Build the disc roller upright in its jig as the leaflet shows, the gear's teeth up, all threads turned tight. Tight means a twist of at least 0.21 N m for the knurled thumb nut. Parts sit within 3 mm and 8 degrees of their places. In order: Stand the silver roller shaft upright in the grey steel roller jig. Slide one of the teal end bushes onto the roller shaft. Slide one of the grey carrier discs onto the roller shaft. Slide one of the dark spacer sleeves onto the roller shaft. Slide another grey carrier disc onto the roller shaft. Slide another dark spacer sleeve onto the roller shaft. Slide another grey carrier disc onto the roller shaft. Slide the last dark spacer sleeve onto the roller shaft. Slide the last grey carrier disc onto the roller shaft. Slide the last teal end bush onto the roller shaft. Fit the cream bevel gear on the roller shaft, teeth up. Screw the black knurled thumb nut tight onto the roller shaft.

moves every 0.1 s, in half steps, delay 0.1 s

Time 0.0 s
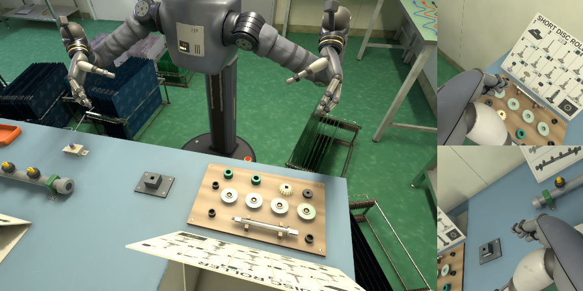C547 R401610425580544459443533424096t515488623i521606624m504606625r487607622l472604602e355636519 L553599392426557466447481583096t515512623i521394624m504394625r487393622l472396602e596633471

hold
Lm500502500
Li498500500m500519499r500511501l500502501
Li496500500m500544485r500542494l502524507
Li495500500m502555462r502564467l506554496
Lm502541456r503551448l507561468
Li498500500m502518469r502524456l505539455
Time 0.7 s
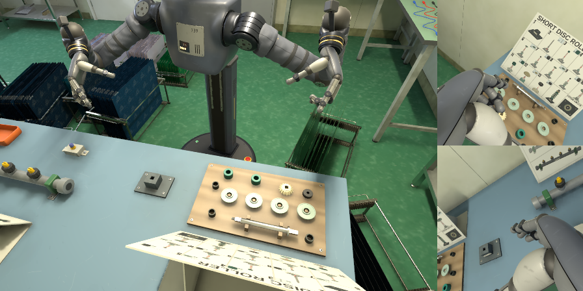C547 R401610425580544459443533424096t515488623i521606624m504606625r487607622l472604602e355636519 L553599392426557465447481583073t515512623i516395624m505452591r489457591l477450598e596633471

Lr501504479l501511465
Lm500501493l500499483
Lr500500498
R500496500 L500496500r500499496l501500497
R500488500e500490500 L500488500r500499496e500490500
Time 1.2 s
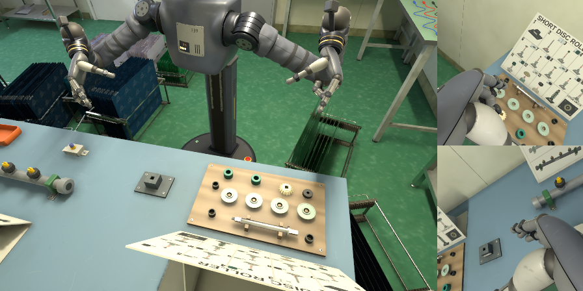C547 R401609425580544459443533424096t515488623i521606624m504606625r487607622l472604602e355636519 L553598392426557466447481583072t515512623i516395624m506456575r490460569l479461560e597633471

R500478500e500478502 L500478500r500500498e500478502
R500468500e500466502 L500468500r500500499e500468502
R500460502e500460500 L500460502e500460500
R500450502e498454496 L500450502e502454496
R500448500e499454494 L500448500e503452492
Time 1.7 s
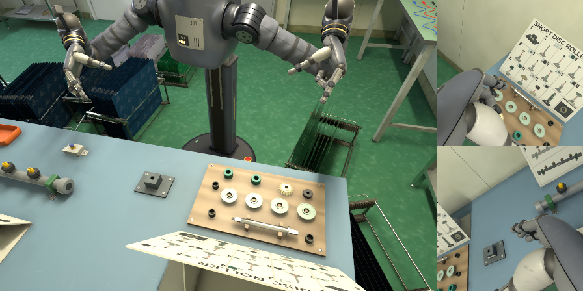C547 R401599425580544459443533424096t515488623i521606624m504606625r487607622l472604602e355626518 L553588392426557465447481583072t515512623i516395624m506456575r490460566l479461560e597623470

R500456498e500458496 L500456500e500456496
R500460500e500460500 L500460500e500460500
R500460500e500460502 L500460500e500460500
R500458502e500458500 L500458500e500460500
R500462500e500460502 L500462500e500462502
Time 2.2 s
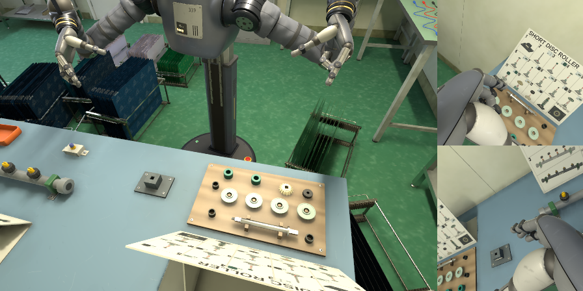C547 R401587425580544459443533424096t515488623i521606624m504606625r487607622l472604602e355615518 L553576392426557466447481583072t515512623i516395624m506456575r490460566l479461560e597612469

R500462500e500460500 L500460500e500460500
R500462500e500462500 L500462500e500462502
R500460500e500460500 L500460500e500462500
R500462500e500462502 L500462502e500462502
R500462500e500462502 L500462500e500462502
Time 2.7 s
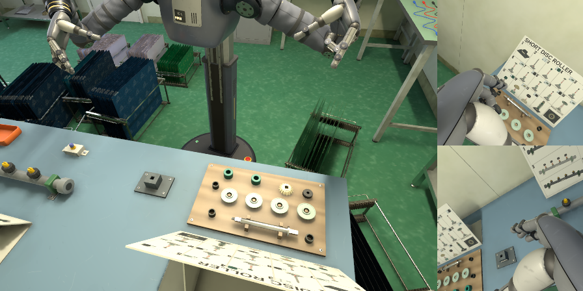C547 R401577425580544459443533424096t515488623i521606624m504606625r487607622l472604602e355604518 L553566392426557466447481583072t515512623i516395624m506456575r490460566l479461560e597601470

R500462500e502462500 L500462500e500462502
R500460500e500460500 L500460500e500460500
R500460500e500460500 L500460500e500460500
R500460502e500460500 L500460500e500460500
R500460502e500460500 L500460500e500460500
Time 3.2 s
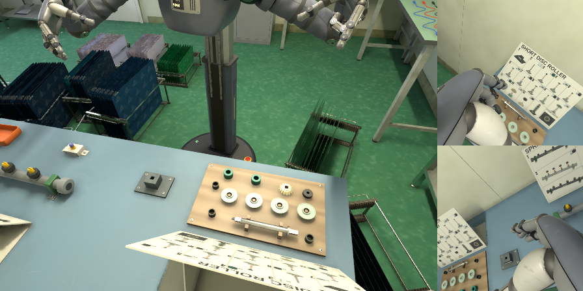C547 R401566425580544459443533424096t515488623i521606624m504606625r487607622l472604602e355593518 L553555392426557466447481583072t515512623i516395624m506456575r490460566l479461560e597590470

R500462500e500462502 L500462502e500464502
R498470500e502466504 L500470502e497468506
R498482500e503476506 L500482500e497478508
R500490500 L498492500
hold
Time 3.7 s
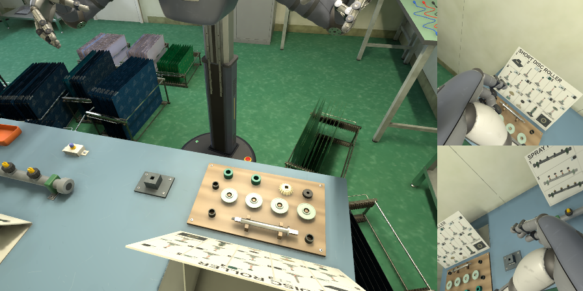C547 R401559425580544459443533424096t515488623i521606624m504606625r487607622l472604602e355585519 L553548392426557466447481583072t515512623i516395624m506456575r490460566l479461560e596583471

hold
hold
hold
hold
B508500496
B523500489
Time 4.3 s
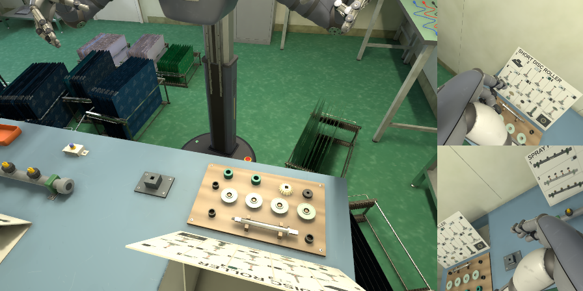C547 R401559425580544459443532424096t515488623i521606624m504606625r487607622l472604602e354586518 L553548391425557466447481583072t515512623i516395624m506456575r490460566l479461560e596583469

B534499482
B535499481
L491502487 B526500487
hold
hold
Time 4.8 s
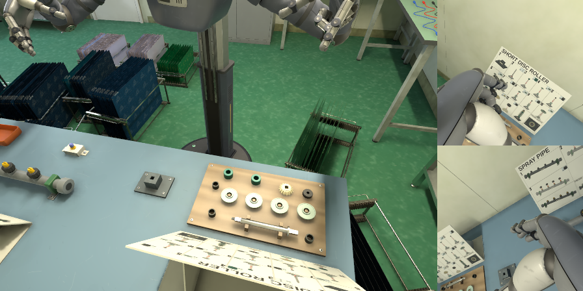C547 R387560413578544455440534428096t515488623i521606624m504606625r487607622l472604602e347586512 L536549372424558470452481585072t515512623i516395624m506456575r490460566l479461560e586583451

hold
hold
hold
hold
R492506490
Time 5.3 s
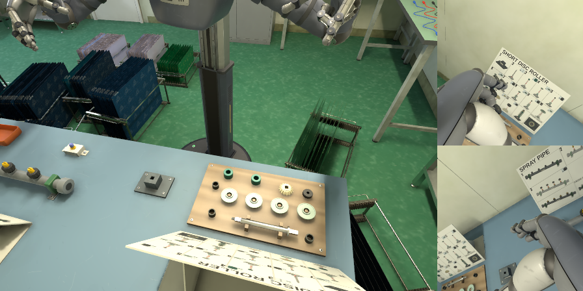C547 R389559416578544455439533428096t515488623i521606624m504606625r487607622l472604602e348586513 L538548375424557470452481585072t515512623i516395624m506456575r490460566l479461560e586583452

hold
hold
hold
hold
Le489512484
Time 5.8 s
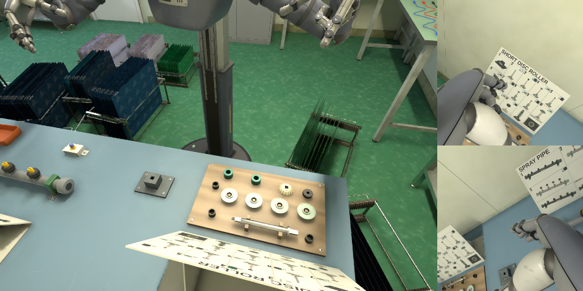C547 R389559417578544455439532427096t515488623i521606624m504606625r487607622l472604602e348586513 L539548376424557469452481585072t515512623i516395624m506456575r490460566l479461560e586583452

Le479524469
Le475524465
Le475522467
Le473520467
Le473520465
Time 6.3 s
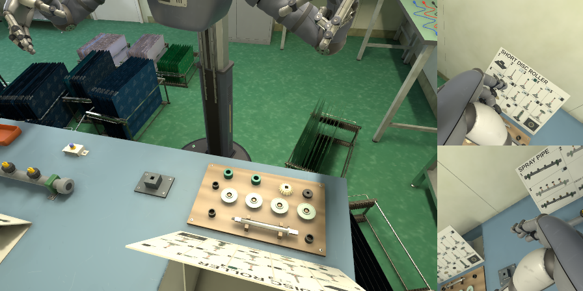C547 R389559416578544455439533427096t515488623i521606624m504606625r487607622l472604602e348585513 L539548375424557469452481585072t515512623i516395624m506456575r490460566l479461560e579589443

Lt500498500i500501500e473518465
L496512492500502492500t500490501i500509501
L493530484499506482500t500487501i500512501e507498516
L491546478499510474500t500485501i500516501e515496529
L489554474499512470500t500487500i500514500e511498522
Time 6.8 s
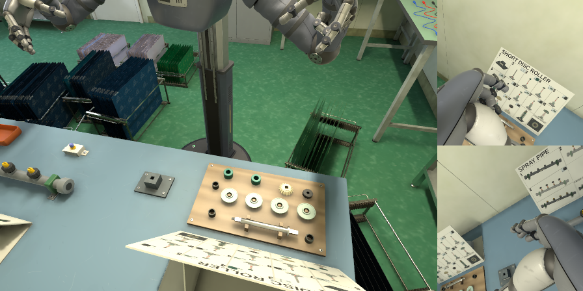C547 R389559416578544455439533428096t515488623i521606624m504606625r487607622l472604602e348585513 L538553373428564472453486587055t515501624i516405625m506456575r490460566l479461560e578590442

L487558470497512468500t500487500i500513500e509498516
L485560467497510466500t500487500i500512500
L483560469497510466500t500492500i500506500m500500499r500500499l500500499
L485560471497512466500t500501500i499500500
L487560472497512466500t500498500i500502500e502492500
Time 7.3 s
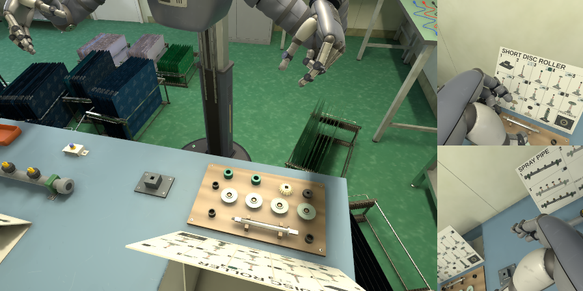C547 R389559416578544455439533428096t515488623i521606624m504606625r487607622l472604602e347586512 L534570365449583477461501592029t515484624i516423625m506456574r490460566l479461559e580589445

L485560469497512466500t500496500i500506500e504490496
L485560467497512466500t501483497i502518497m500500498r500499498l500500498e508484494
L485562469499510466500t500499500i500501500m500500501r500500501l500500501
L485562471497510466500t499502500m500500501r500500501l500500501
L485562471497512466500t499507501
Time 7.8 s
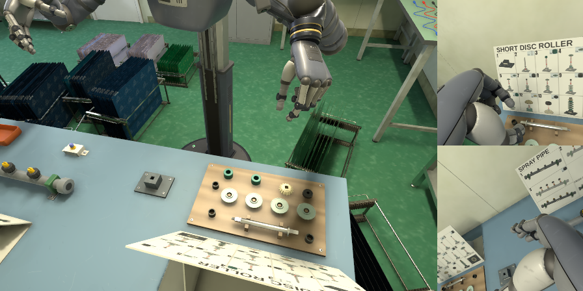C547 R389559416578544455439533428096t515488623i521606624m504606625r487607622l472604602e347586512 L531587356476595481474513596018t516477624i516431625m506457574r490460565l479461559e583584443

L485560469497512466500
L483562469497512466500i499499500
L483562469497512468500
L483562469497512468500e499450456
L483564471497512466500e492454450
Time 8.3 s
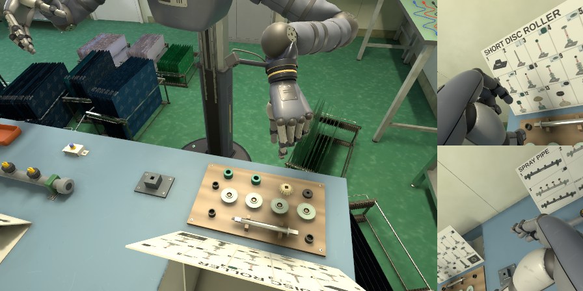C547 R389559416578544455439533428096t515488623i521606624m504606625r487607622l472604602e347586512 L528605348506598480492521597026t515482624i515425625m506457574r490460566l479461560e584573434

L485564471497512466500
L487564472499512468500
L485564471499512468500
L485566475497512466500
L487568480497512466500
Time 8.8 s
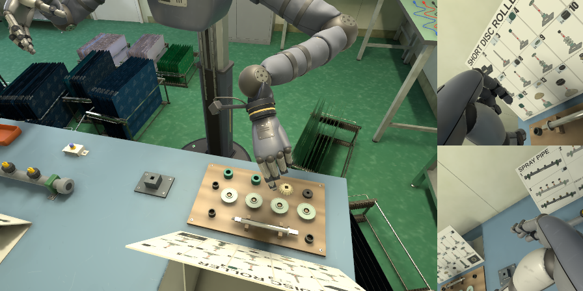C547 R389559416578544455439533428096t515488623i521606624m504606625r487607622l472604602e348585513 L526623340534591476510522597026t515482624i515425625m506457574r490460566l479461560e574580424

L488570486497512466500
L488570490497512468500
L492562496497512472500
L496548500499508478500
L500528500498504488500
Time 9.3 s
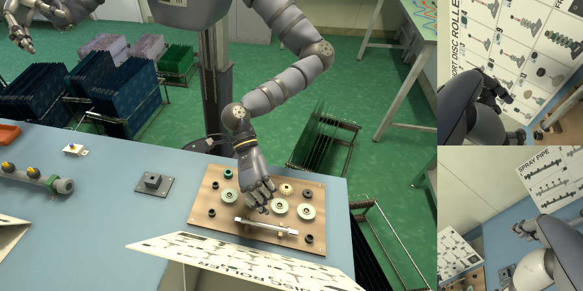C547 R389559416578544455439533428096t515488623i521606624m504606625r487607622l472604602e348585513 L524640336557576469526518595026t515482624i515425625m506457574r490460566l479461560e565592424

L500510500500502496500
hold
hold
L502520496t500498500i500501500
L502542490t500495500i500505500
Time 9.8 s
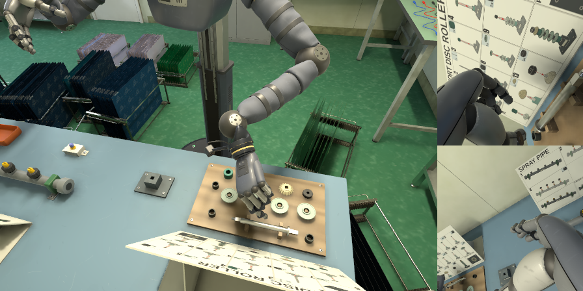C547 R389559416578544455439533427096t515488623i521606624m504606625r487607622l472604602e348586513 L524644336559574469528517594026t515482624i515425625m506457574r490460566l479461560e564593424

L500552488
L500548488t500496500i500505500
L500542490498500500500t500496500i500504500
L502534494t501495499i501506499m500500499r500500499
L504532496t500499500i500502500m500499500r500499500e490508498
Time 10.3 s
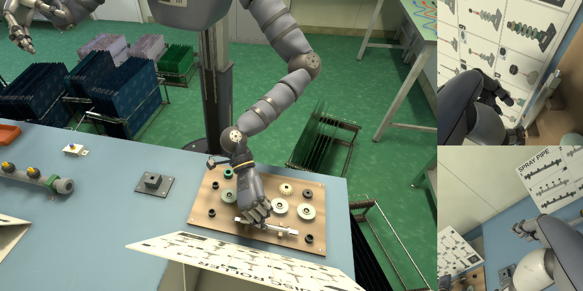C547 R389559416578544455439533428096t515488623i521606624m504606625r487607622l472604602e348586513 L524656333559574469528518594017t515476624i515431625m506457574r490460566l479461560e558599424

L504528498t500495499i500506499m500500499r500500499
L502516500t501489498i501512497m500500497r500500497l500500497
L500506500t500499500i500501500m500500501r500501500l501500500
Lt499504501i499494501r500500501l500500501
Lt499508502
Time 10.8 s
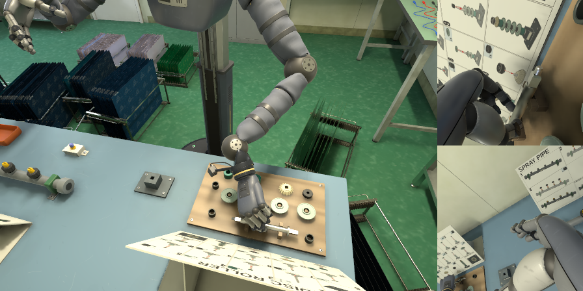C547 R389559416578544455439533428096t515488623i521606624m504606625r487607622l472604602e347586512 L525660332559574468528518594006t515469623i516439624m506457573r490460565l479461558e557600424

Lt500499501i500501501
L500502500t500495500
L502504500t500493500i500505500
L500504500t500494500i500506500
Li500506500
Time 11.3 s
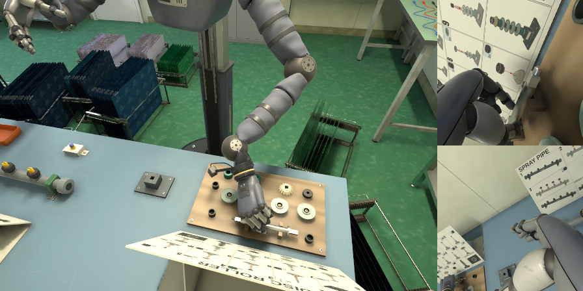C547 R389559416578544455439533428096t515488623i521606624m504606625r487607622l472604602e347586512 L525661332559574468528518594006t515468625i516438626m506456574r490460566l478461560e557600424

Lt500501500i500506500
Lt500498499i500502499
Lt501490497i501508497m500500498r500500499l501500499
L502500500502498500500t502483494i502514494m500500497r500500497l501500497
Lt502480493i503518493
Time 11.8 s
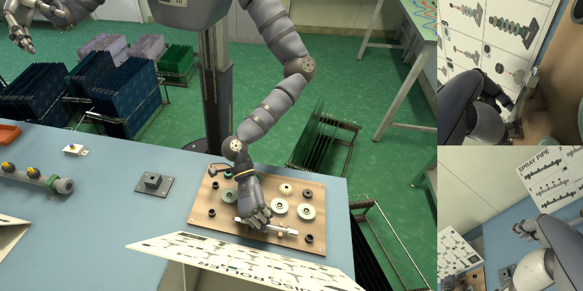C547 R389559416578544455439533428096t515488623i521606624m504606625r487607622l472604602e347586512 L525661332559574469528518594003t514467624i516442625m506456574r490460566l479461559e557600424

L500500500500500500500m500500497r500500497l501500497
Lt502482494m500500497r500500497l501500497
Lm500500497
Lm500500497r500500497l500500498
L500496502m500500497r500500497l500500498
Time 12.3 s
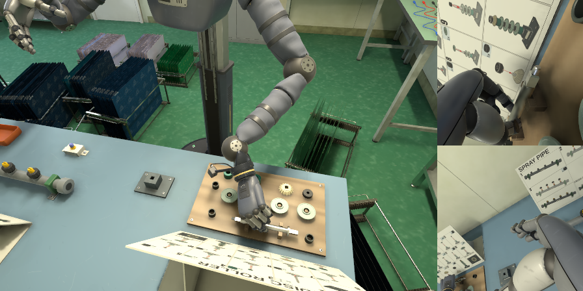C547 R389559416578544455439533427096t515488623i521606624m504606625r487607622l472604602e347586512 L525661332559574469528517595002t514466624i516442625m506456569r490460561l479461555e557600424

L500480502
L500460500500500502500m500500497r500499498l500499498
L496448502502498510500
L490442508503498520500
L482432509505498526500m500499497r499499499l500499499
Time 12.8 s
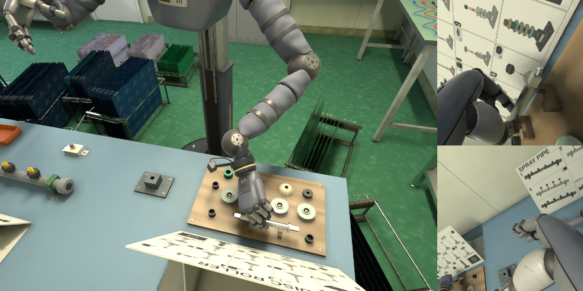C547 R389559416578544455439533428096t515488623i521606624m504606625r487607622l472604602e347586512 L524651333553579471526518595002t515466624i516442625m506456565r491459558l479460552e562596424

L476426513505498530500
L467434519507498534500e528466497
L455446525507498534500r500499499l500499499e518476499
L445462530507496534500e506494502
L439478534507496534500
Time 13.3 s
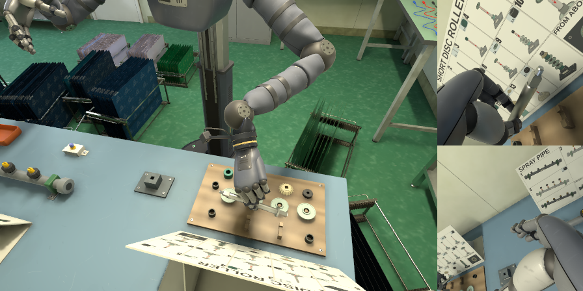C547 R389559416578544455439533427096t515488623i521606624m504606625r487607622l472604602e348585513 L514637338530592475519520596003t515466624i516442625m506455563r490458556l478458551e568589424

L437486534507498534500
L437488534507498534500
L437488536507498534500
L437488536507498534500
L437488536507496534500
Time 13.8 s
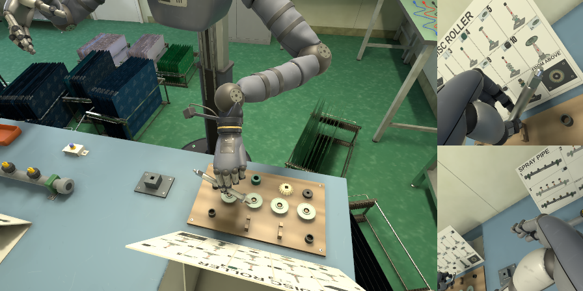C547 R389559416578544455439533428096t515488623i521606624m504606625r487607622l472604602e348586513 L495634348499598482510518598003t514466624i516442625m506455563r490458556l478458551e565595427

L435488534507496534500
L435490536507498534500e484526513
L437490536507498534500e483526515
L437490536507498534500e479530519
L437492534507498534500
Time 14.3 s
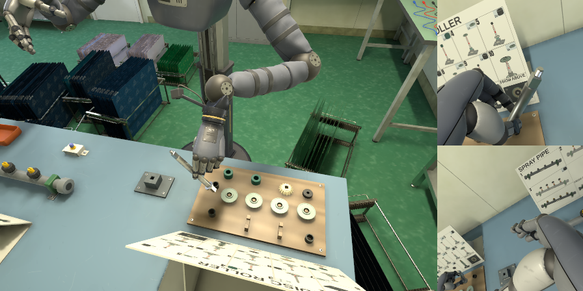C547 R389559416578544455439533428096t515488623i521606624m504606625r487607622l472604602e348586513 L476631358468594488502513599003t514466624i516442625m506455563r490458556l478458551e560603432

L439498534507498532500
L441502534505498532500
L443506532505498532500t504481493r500499500
L445510532505498530500
L447514530505498528500
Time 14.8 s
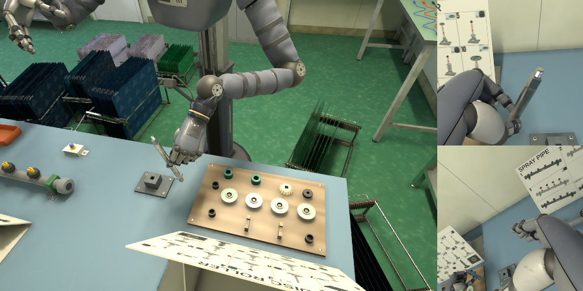C547 R389559416578544455439533428096t515488623i521606624m504606625r487607622l472604602e348586513 L459631367441580492497507600003t514466624i516442625m506455563r490458556l478458551e551613441

L449518528505498528500
L455518525505498524500
L465514519503498518500e479516525
L484508511502498510500
L496502506
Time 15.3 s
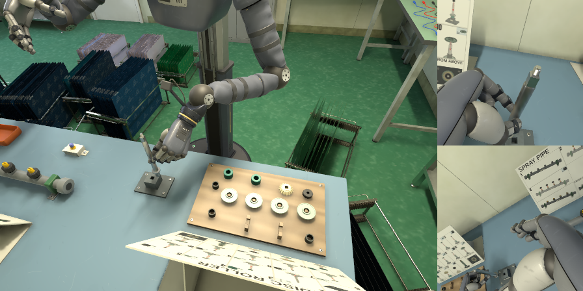C547 R389559416578544455439533428096t515488623i521606624m504606625r487607622l472604602e348585513 L446635374425566494494502600002t515466624i516442625m506455563r490457556l478458551e545619449

L500498502500500502500
hold
hold
L490500498500498502500
L480504499500496502500
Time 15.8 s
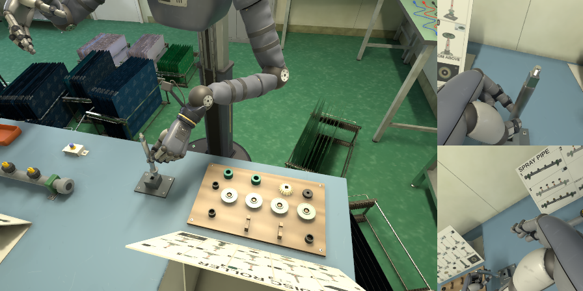C547 R389559416578544455439533428096t515488623i521606624m504606625r487607622l472604602e348585513 L445635373424565494493502600002t515466624i516442625m506455563r490457556l478458551e544620449

L480510501
L486512500498498502500
L494506500
hold
hold
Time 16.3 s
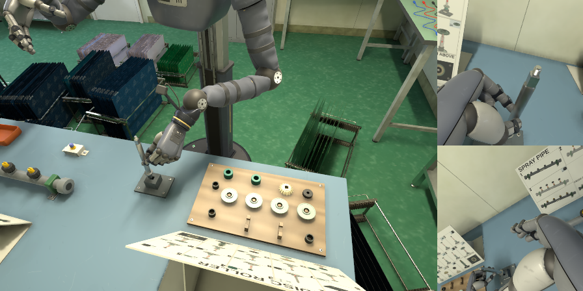C547 R389559416578544455439533428096t515488623i521606624m504606625r487607622l472604602e348585513 L442637373423564492491502600002t515466624i516442625m506455563r490457556l478458551e540621451

hold
L500500500
L500502502
L500502502500498498500
L502502502
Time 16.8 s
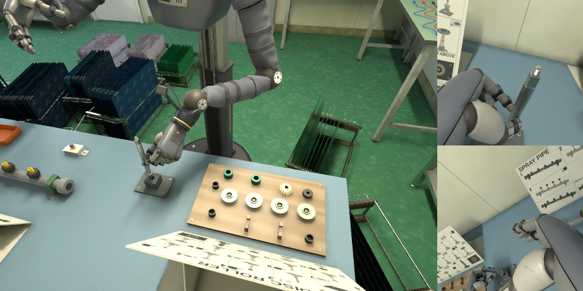C547 R389559416578544455439533428096t515488623i521606624m504606625r487607622l472604602e348585513 L442638374424564492491502600002t515466624i516442625m506455563r490457556l478458551e539622452

L502502500
L500504500
L500504500
L500504500
L500504500
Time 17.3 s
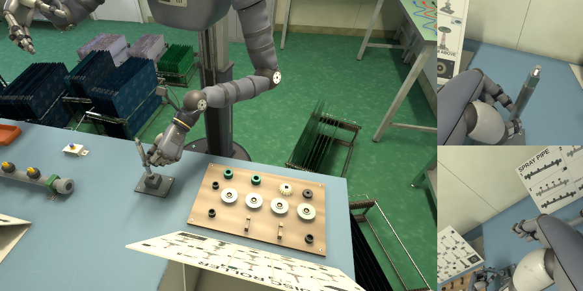C547 R389559416578544455439533428096t515488623i521606624m504606625r487607622l472604602e348585513 L442639373424565491491502600002t515466624i516442625m506455563r490457556l478458551e539622452

L500506502
L500508502
L502510500
L502510500
L500510500
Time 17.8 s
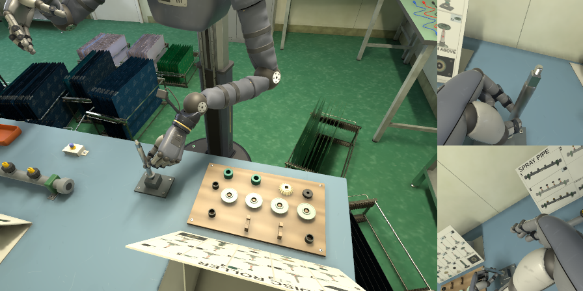C547 R389559416578544455439533428096t515488623i521606624m504606625r487607622l472604602e348585513 L442642373424565491491502600002t515466624i516442625m506455563r490457556l478458551e539622453

L500508500
L500508500
L500510502
L500508502
hold
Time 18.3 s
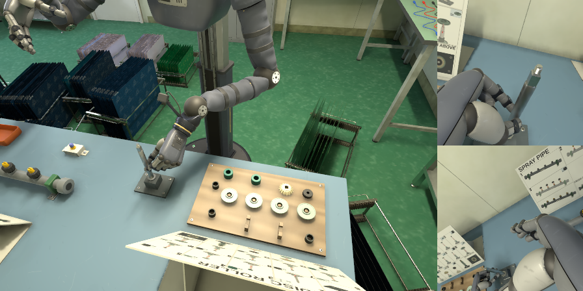C547 R389559416578544455439533428096t515488623i521606624m504606625r487607622l472604602e348585513 L442644374424564491491502600002t515466624i516442625m506455563r490457556l478458551e538622454

hold
L500502500t502490497i502510496
Lt500499500i500501500
L500502500502498500500t500501500i500499500
L504500500502496500500t500503500i500498500
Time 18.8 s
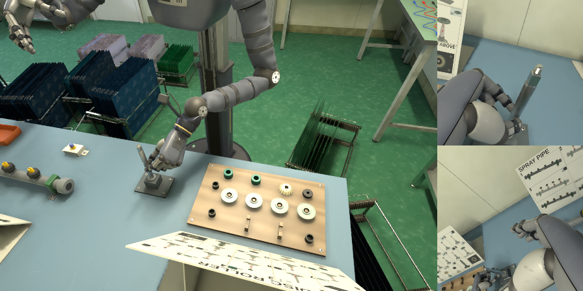C547 R389559416578544455439533427096t515488623i521606624m504606625r487607622l472604602e348585513 L442645374424564491490502600004t515467624i516441626m506455563r490457556l478458551e538623454

L526490505500492500500t500504500i500497500
L552480508500486498500t500507500i499492500m500500502r500501502l500501501
L570480510502482498500t500514500i499485500m500501505l500502504e533496541
L580484511502478500500t500517500i499482500m500502508r500502506l501503504e534494547
L588494507500476500500m500501504r500501504l501501505
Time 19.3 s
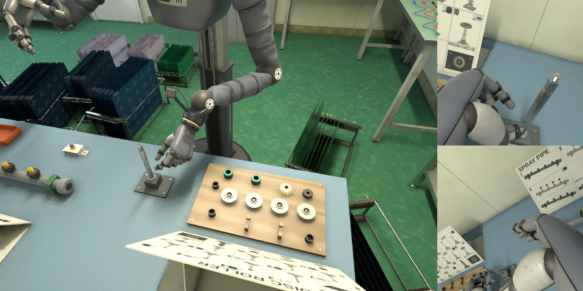C547 R389559416578544455439533427096t515488623i521606624m504606625r487607622l472604602e348586513 L457641375426565481476501597025t515481624i515426626m506456567r490459559l478460554e544622463

L594506505500476498500m500500506
L598514505502474498500r500500502l500500502
L600518505502474498500m500500504r500500502l500500502
L600518505500474498500e518484559
L600518505500474498500r500500502l500500502e514484556
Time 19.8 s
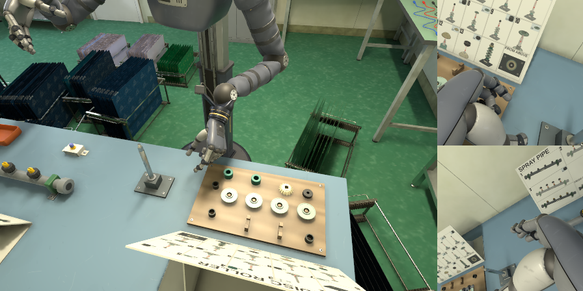C547 R389559416578544455439533427096t515488623i521606624m504606625r487607622l472604602e348586512 L481644376433566467456500590035t515488624i515419626m506456573r490459563l478461558e551618480

L600516505502472498500r500500502e508484552
L598516505502472498500
L596520505502474498500r500501502
L592522505502476498500
L586524503500476498500e499492528
